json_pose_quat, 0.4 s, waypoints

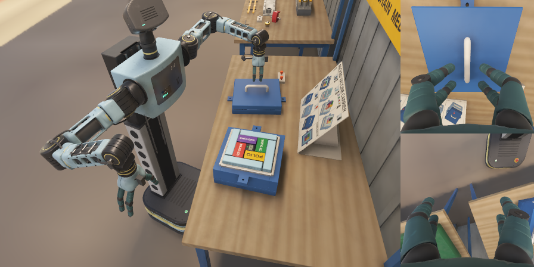R 306 -466 263, 0 0 -100, 0 100 0, 112, tips 19 -66 131, 19 66 131, -19 66 131, -19 -66 131. L 345 476 165, 0 0 -100, -37 93 1, 42, tips 19 29 131, 19 -29 131, -19 -30 131, -19 29 131. Base. Camera 783 -736 991, -42 58 -70, 86 51 -10
{"right": {"position": [0.306, -0.466, 0.263], "rotation": [0.001, 0.000, -1.000, -0.001], "gripper": 0.112, "thumb": [0.019, -0.066, 0.131], "index": [0.019, 0.066, 0.131], "middle": [-0.019, 0.066, 0.131], "ring": [-0.019, -0.066, 0.131]}, "left": {"position": [0.345, 0.476, 0.165], "rotation": [0.001, 0.189, -0.982, -0.003], "gripper": 0.042, "thumb": [0.019, 0.029, 0.131], "index": [0.019, -0.029, 0.131], "middle": [-0.019, -0.030, 0.131], "ring": [-0.019, 0.029, 0.131]}, "base": [0.000, 0.000, 0.000]}

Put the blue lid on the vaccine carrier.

{"left": {"position": [0.346, 0.474, 0.133], "rotation": [0.001, 0.188, -0.982, -0.002], "gripper": 0.032, "thumb": [0.019, 0.024, 0.131], "index": [0.019, -0.024, 0.131], "middle": [-0.019, -0.024, 0.131], "ring": [-0.019, 0.024, 0.131]}}
